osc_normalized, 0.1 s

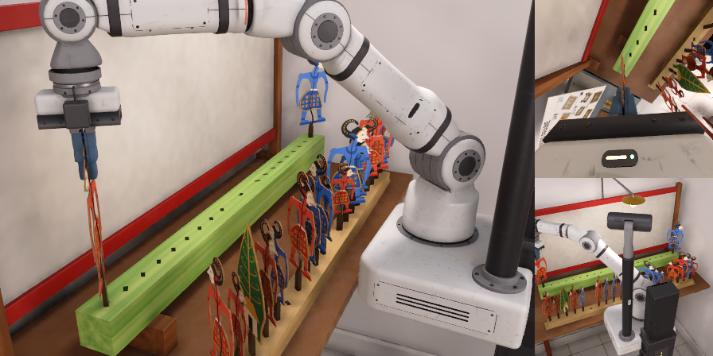R 496 516 1168, -1 0 -100, -78 -62 1, 2. Base. Camera -90 1073 1468, 42 -82 -38, -89 -46 0

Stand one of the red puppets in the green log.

[0.000, 0.000, 0.000, 0.000, 0.000, 0.000, 1.00, 0.000, 0.000, 0.000]
